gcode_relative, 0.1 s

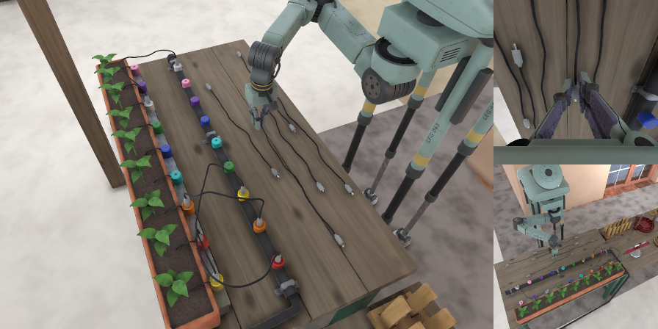R 555 -154 48, 0 -4 -100, 100 2 0, 11. Base. Camera 932 579 841, -26 -57 -78, -91 41 0

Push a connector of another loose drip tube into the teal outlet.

G91 G1 X9.6 Y1.2 Z17.4 A5.2 B-3.3 C-5.2 S0.3
